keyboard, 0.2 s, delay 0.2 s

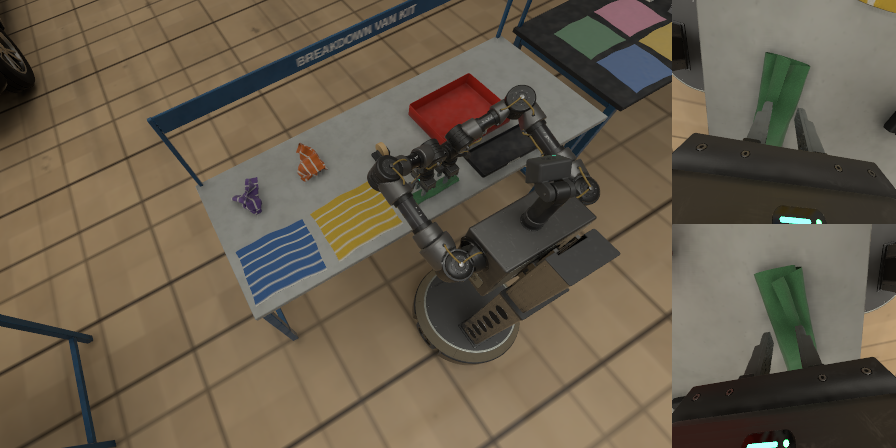R 357 1361 896, 0 100 0, 47 0 -88, 32. L 254 1361 836, 0 100 0, -51 0 86, 32. Base. Camera 1407, -8 89 45, 100 9 0

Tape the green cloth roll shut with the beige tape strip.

R> d4 s7 L> d4 s8
